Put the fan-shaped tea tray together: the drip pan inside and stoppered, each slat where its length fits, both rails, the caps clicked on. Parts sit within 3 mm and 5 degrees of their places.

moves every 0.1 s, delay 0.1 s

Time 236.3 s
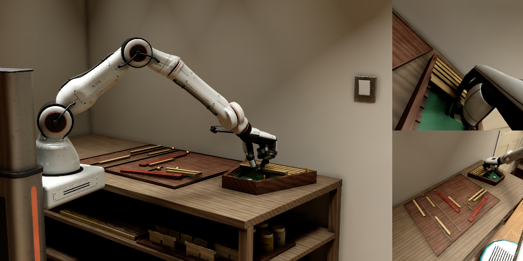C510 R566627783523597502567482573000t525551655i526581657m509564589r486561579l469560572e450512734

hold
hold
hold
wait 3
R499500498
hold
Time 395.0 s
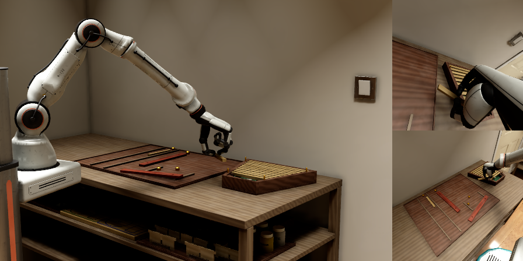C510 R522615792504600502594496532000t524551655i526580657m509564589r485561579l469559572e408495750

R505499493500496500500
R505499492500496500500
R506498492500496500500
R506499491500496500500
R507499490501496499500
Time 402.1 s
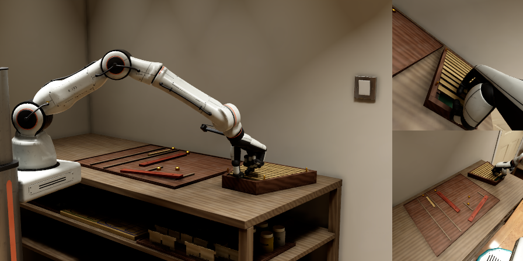C510 R548629761504600506566493574007t524547655i525586656m509564589r485561579l469559572e434522733

R499496500i500500501
R499490500499500501500
R499483501497500502500m500498506r500500504l500500503
R500479501496500503500t500501500m500497510r499498505l501499505
R500478501496500503500m500497511r499497510l502497508
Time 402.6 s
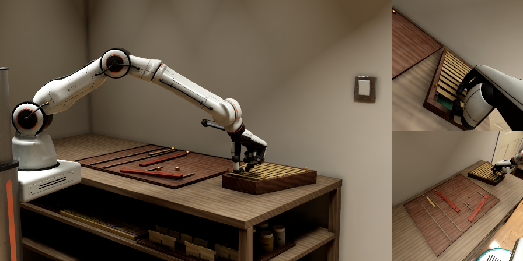C510 R548624762502600503567496575006t524547655i525586657m509563593r486561581l468559573e433520733

R500481500497500502500m500500509l501498505
R499486500r500500505l502497505
R499492500m499500503r500500503l501498504
R499496500t500500499m499500502r500500503
Rl500500502
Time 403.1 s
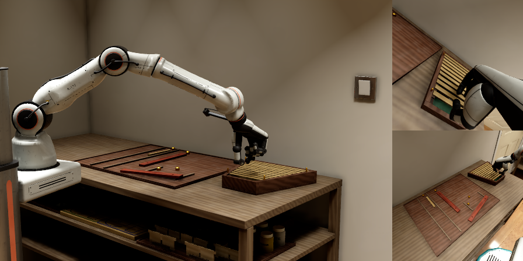C510 R548617762500600500567500575005t524547655i525586657m509562604r486558590l470555582e432519735

Rr500499502l501501502
hold
R497499502500499500500t500494500i499505499
R494499507500498500500t499489501i498511499
R488499517500495499500t499485502i498515501
R480499527500492499500t497484510i497515510
R475499536500489498500t497490509
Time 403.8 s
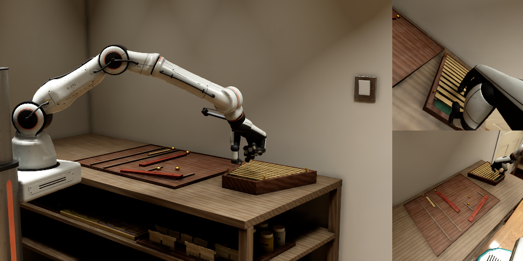C510 R545617765500600500564500577021t523537655i524597657m508562605r486557594l470556585e431517736

R472498540499488498500t496496505
R470499543500487499500t498500501
R470499544500487499500t499500501
R470499543500487499500t500499501
R470499543500487499500t502499501
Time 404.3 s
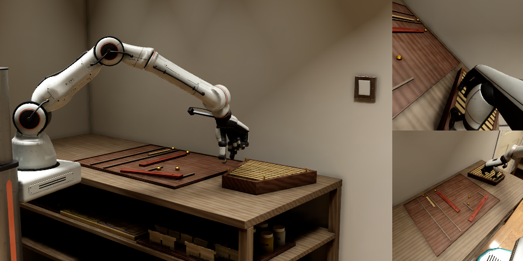C510 R533617785504600499547499588035t519528664i522606666m508562605r486557594l470556585e425510744

R471499542501487499500t502499500
R471499542501487499500
R470499543501487499500
R470498542501487499500
R470499543501487499500
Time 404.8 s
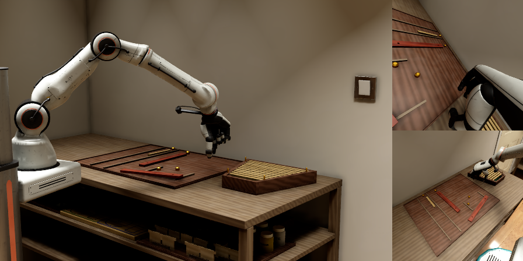C510 R517617809507600500524498597036t521526665i522606666m508562605r486557594l470556585e420506753

R471499542501487499500
R470499542501487499500
R470499543501487499500
R470499543502487499500
R471499542502487499500
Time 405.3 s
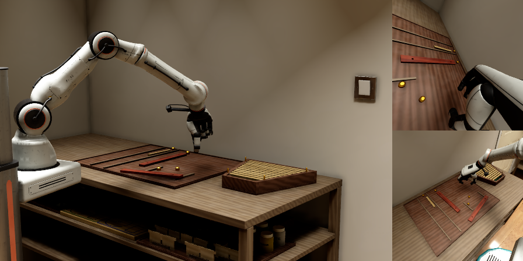C510 R502617832510599503499498600036t521526665i522606666m508562605r486557594l470556585e417506762

R471498541502487499500
R471499542502487499500
R471499542502487499500
R471499542502487499500
R471499542502487499500
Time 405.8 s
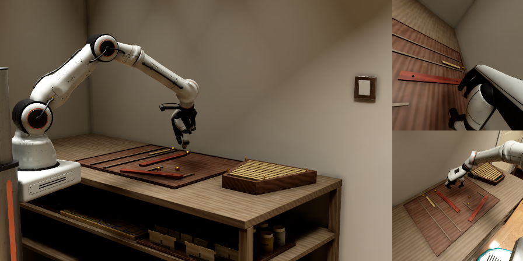C510 R485617859511599508471496596036t521526665i522606666m508562605r486557594l470556585e414509773

R471499542502487499500
R472499541502487499500
R472499542502487499500
R472500542502487499500
R471500543502487500500
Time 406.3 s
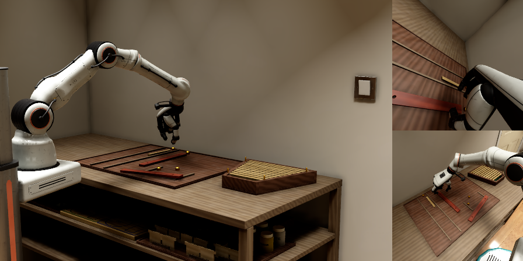C510 R470617882511599512448495586036t521526665i522606666m508562605r486557594l470556585e412517785

R472504540502488500500
R474510538503488499500
R478518532503490499500
R484524524502493500500
R490523514501496500500
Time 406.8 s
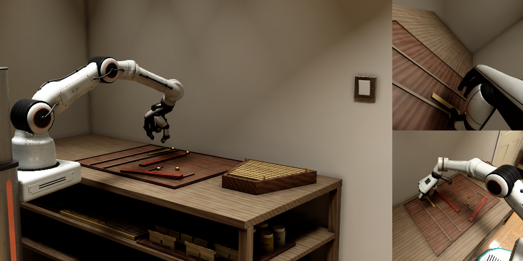C510 R455621905509598517430494571036t521526665i522606666m508562605r486557594l470556585e411533798

R496516505
R499507500502500500500
R500503499
R501500499
R500499499
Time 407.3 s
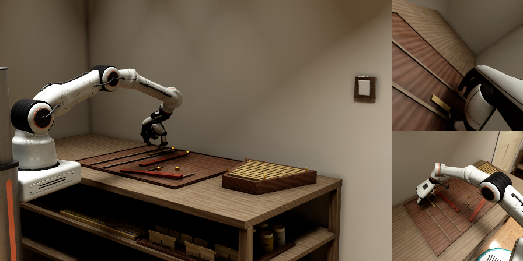C510 R452629909509598519427493568036t521526665i522606666m508562605r486557594l470556585e411540801

hold
hold
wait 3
R500499498
hold
hold
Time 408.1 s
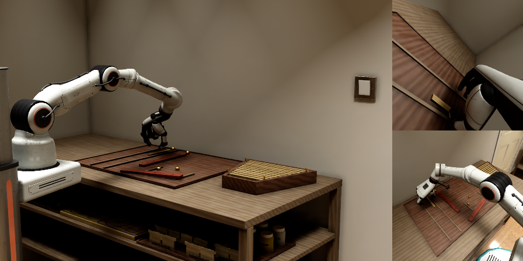C510 R452629909509598519427493569036t521526665i522606666m508562605r486557594l470556585e411539801

hold
R500500499
R500502499499499500500
R500504499
R500505500
R500504499
R499503499
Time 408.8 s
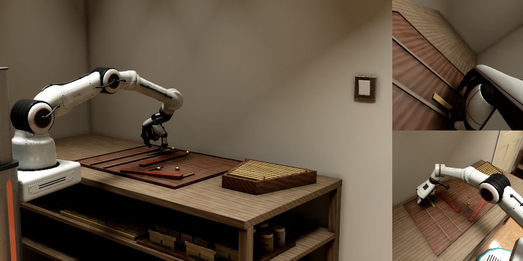C510 R453631909508598518427494568036t521526665i522606666m508562605r486557594l470556585e412542801

R499504499
R499505499
R499504499
R498501500
R500499499
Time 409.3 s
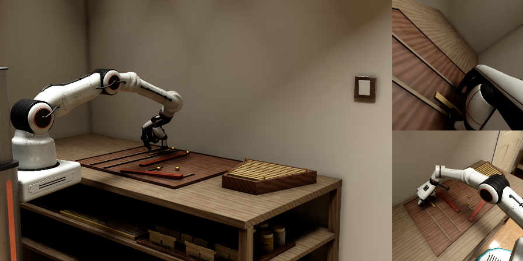C510 R453634908508598518427494568036t521526665i522606666m508562605r486557594l470556585e412543802

hold
hold
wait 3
R498499500
R497499501
hold
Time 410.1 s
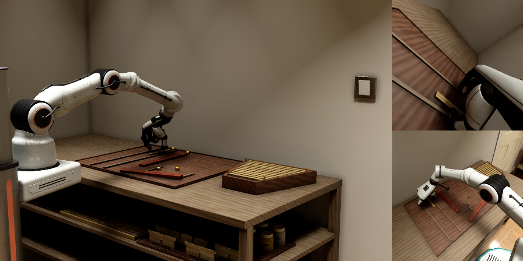C510 R453634909508598518427494568036t521526665i522606666m508562605r486557594l470556585e412543802

hold
R500499499
hold
Rt501503495i501497495
Rt502508490i502492490
R499497499t502512491i502489491
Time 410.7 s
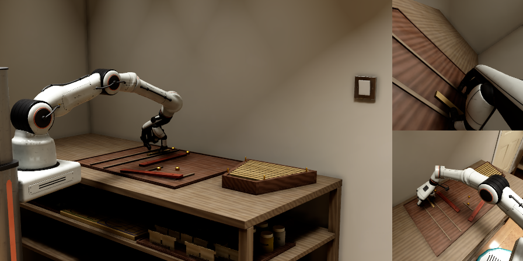C510 R452634909508598518427494568033t522529662i522604663m508562605r486557594l470556585e412543802

R500496499t502510495i502490496
R501496498i501491500
R502497497t501503500i501495500
R502497496499501499500t500502500i500494500
R503498495498501498500t500506500i500495499
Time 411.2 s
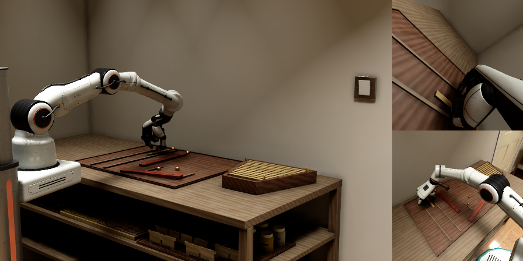C510 R453633908509598518427494568014t524541655i525591657m508561605r486557594l470556585e412542801

R504499494498501498500t500499499i500498499
R504499495498501498500t500501499i501496498m500501498r500501497l500500497
R503498496t500502500i500498500m500501501r500500501l500499500
R501499497499500499500t500505501r500500501
R501499497t500501501i500501501m500500502l500500501
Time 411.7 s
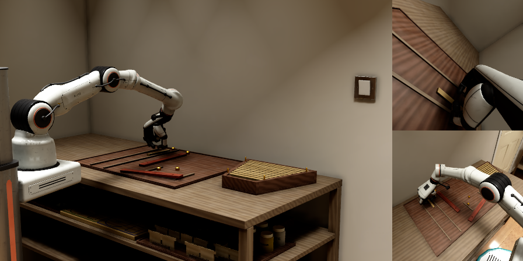C510 R455633906512598515428498569009t524543654i525586656m509562604r486557592l470556583e412540801

R500499498500500499500t500501499i500497499m500500499r500500499l500501499
Rt500501500i500499500m500500501r500500501l500501500
Rt500502499i500498499m500501500r500500499
Rt500504499i500496499m500500497r500501497l501500498
Rt500501500i500499500m500500501r500501500l501500500
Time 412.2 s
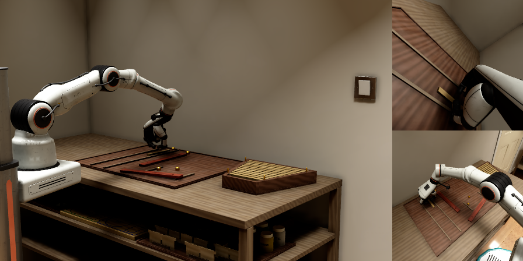C510 R455633906513598514428499569005t524547654i525585656m509562605r486557593l470556584e411539801

Ri500501501m500500502r500500501
Rt500499501
hold
R500500499
R501504498500501500500
R502509497
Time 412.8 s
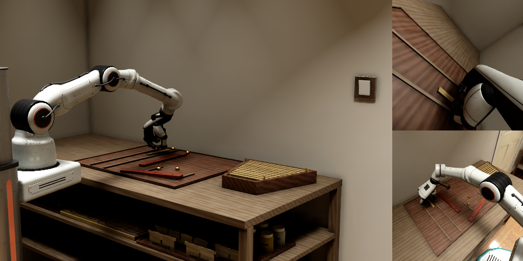C510 R455633906513598514428499569005t524548655i525586657m509562605r486557593l470556584e412540801

R501509498499501499500
R500506499
hold
R500500499
hold
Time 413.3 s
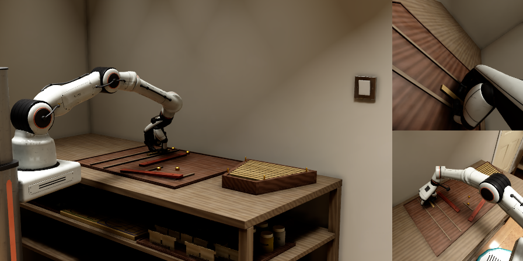C510 R456637905514598513429501571005t524548655i525586657m509562605r486557593l470556584e412541801

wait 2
Rt500506500i500494500
hold
Ri501494499
Rt500498500i500498499
Rt500501499i500497498m500500499r500500499l500500499
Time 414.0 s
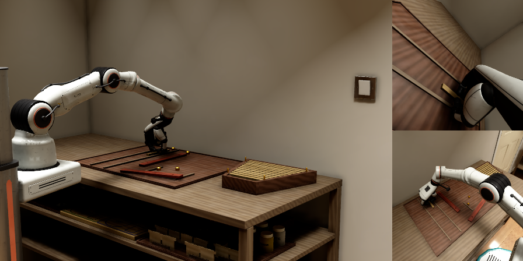C510 R456637905514598513429501571000t524552655i526582658m509562605r486557593l470556584e412541801

Rt501503497i501495497m500500495r500500496l500500496
Rt501505498i501495498l501500496
Rm500500495r500500496l501501496
Rm500500496r500500496l501501496
Rm500500496r500501496
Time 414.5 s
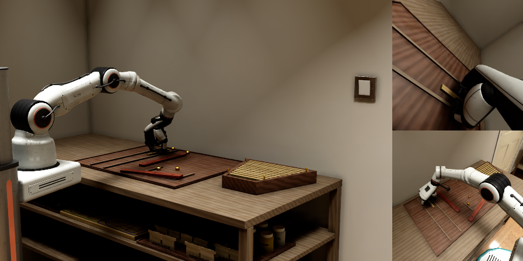C510 R456637905514598513429501571000t525551655i526580657m509562599r486557588l470557580e412541801

Rm500500496r500501496l500501497
R500497499m500500496r500501496l500501497
R500493499m500500496r499501496l500501497
R501486497m500500496r499501497l500501497
R503478493501502500500
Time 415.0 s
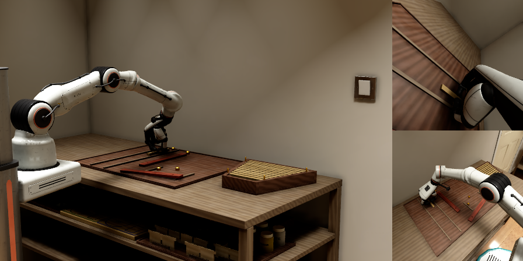C510 R456636905514598513429501570000t525551655i526580657m509562593r486558583l470558575e412541801

R508473484501505501500m500501497r500502498l500501498
R515470474500508501500
R520472466500510501500
R523473460500511500500
R525478457499512500500
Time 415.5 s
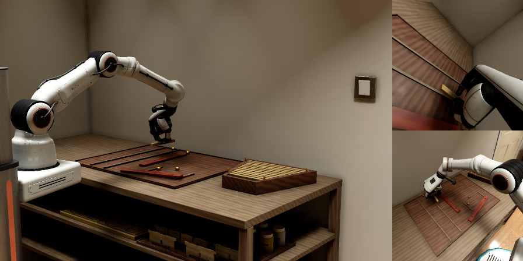C510 R464621893515598513439499579000t525551655i526580657m509563589r486560580l469559572e411525793

R526484456499513500500
R526491456499513501500
R526496455500513501500
R526499455500513500500
R526499455499513500500
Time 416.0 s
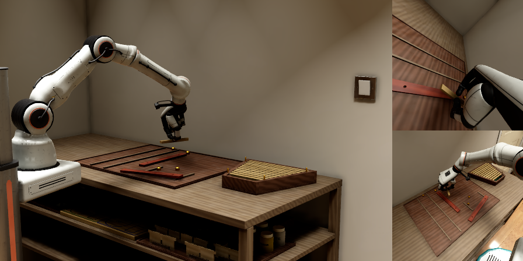C510 R478615868516598509460498592000t525551655i526580657m509563589r486560580l469559572e411510778

R526499456499514500500
R526499456499514500500
R526499455499513500500
R526499456500513499500
R526500456500513499500
